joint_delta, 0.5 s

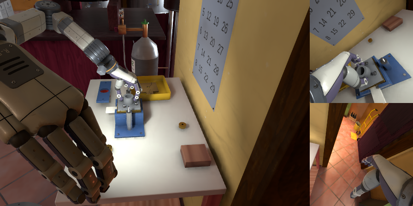R joints 97 13 -57 78 55 -106 52, 624 -35 398, 0 0 -100, 100 0 0, 96, tips 15 -12 123, 21 106 124, 4 106 125, -13 107 122, -28 104 102. L joints 69 104 -83 125 51 -58 68, 407 505 111, 0 1 -100, -85 -52 0, 41, tips 15 -19 124, 24 -74 126, 6 -74 126, -10 -43 56, -22 -41 51. Torso joints 638. Base. Camera 785 -161 598, -30 77 -56, 92 38 3

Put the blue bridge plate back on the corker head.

L499500499500500501500511t500506500i500494500m500494500r500502508l501502506 B500500500
